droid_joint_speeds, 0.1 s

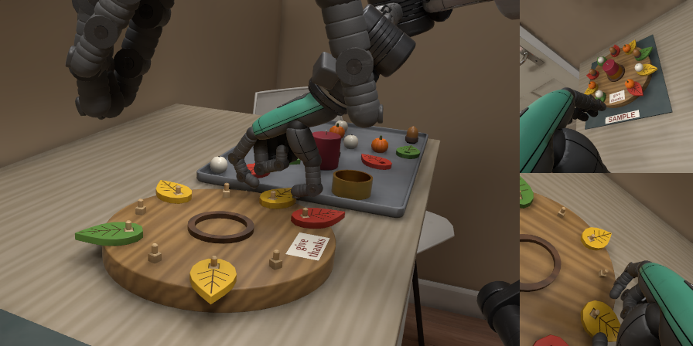R joints 78 49 -90 130 35 -95 105, 427 -120 32, -1 4 -100, 92 -40 -2, 29, tips 16 17 107, 16 76 107, 7 45 63, -10 42 56, -22 42 51. L joints 58 78 -29 132 71 -87 47, 440 270 232, 0 0 -100, -100 0 0, 96, tips 15 12 123, 21 -106 124, 4 -106 125, -13 -107 122, -28 -104 102. Torso joints 233. Base. Camera 416 530 282, 4 -95 -32, -100 -7 6

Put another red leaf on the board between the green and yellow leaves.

[0.02, 0.56, 0.13, 0.12, 0.10, 0.30, -0.34, 0.68, 0.000, 0.000, 0.000, 0.000, 0.000, 0.000, 0.000, 0.007, 0.015, 0.000, 0.010, 0.032, -0.001, -0.013, 0.012, 0.00, 0.00, 0.00, 0.00, 0.00, 0.00, 0.00, 0.00, 0.000, 0.000, 0.000, 0.000, 0.000, 0.000, 0.000, 0.000, 0.000, 0.000, 0.000, 0.000, 0.000, 0.000, 0.000, 0.000, 0.000, 0.000, 0.00]
